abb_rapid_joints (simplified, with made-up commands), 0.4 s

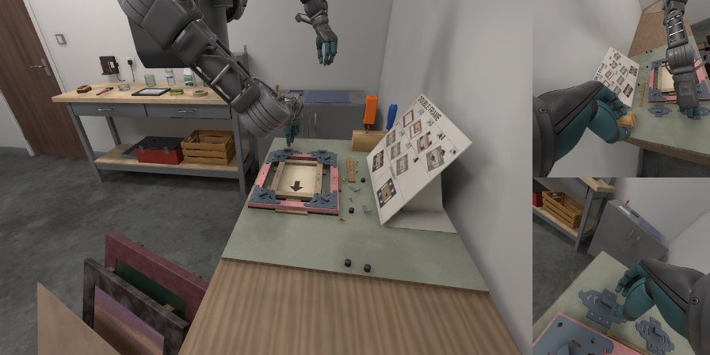R joints 41 -1 -97 82 41 -44 2, 255 237 902, 0 0 -100, 1 100 0, 25, tips 15 27 124, 24 67 125, 7 67 125, -10 40 66. L joints -11 145 -33 122 28 35 60, 379 400 1196, 1 0 -100, -58 82 0, 25, tips 15 -27 124, 23 -66 126, 6 -67 126, -10 -40 66. Torso joints 548. Base. Camera 399 -859 1392, -19 83 -52, 98 20 -5
T_ROB_R: MoveAbsJ [41.4,-1.2,-96.6,82.1,40.8,-43.6,1.7], v10, fine, tool0;
T_ROB_R: g_MoveTo 25.2;
T_ROB_R: Set_thumb [15.4,26.7,124.0];
T_ROB_R: Set_index [24.0,66.7,125.4];
T_ROB_R: Set_middle [6.6,67.0,125.3];
T_ROB_R: Set_ring [-10.0,40.2,65.7];
T_ROB_L: MoveAbsJ [-11.4,145.1,-32.7,122.2,28.0,34.8,59.5], v10, fine, tool0;
T_ROB_L: g_MoveTo 24.8;
T_ROB_L: Set_thumb [14.8,-26.9,124.1];
T_ROB_L: Set_index [23.4,-66.4,125.5];
T_ROB_L: Set_middle [5.9,-67.0,125.7];
T_ROB_L: Set_ring [-10.1,-40.4,66.1];
Set_torso [548.5];
Set_base [0.0,0.0,0.0];

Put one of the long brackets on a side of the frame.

T_ROB_R: MoveAbsJ [39.1,-1.7,-96.9,79.7,39.3,-41.9,0.9], v60, fine, tool0;
T_ROB_R: g_MoveTo 25.6;
T_ROB_R: Set_thumb [15.3,26.8,124.1];
T_ROB_R: Set_index [24.1,67.2,125.5];
T_ROB_R: Set_middle [6.5,67.4,125.5];
T_ROB_R: Set_ring [-10.0,40.2,65.8];
T_ROB_L: g_MoveTo 25.2;
T_ROB_L: Set_thumb [15.2,-26.8,124.8];
T_ROB_L: Set_index [23.4,-67.0,125.9];
T_ROB_L: Set_middle [6.0,-67.1,125.7];
T_ROB_L: Set_ring [-10.1,-40.3,66.3];
Set_base [0.0,-0.2,0.0];
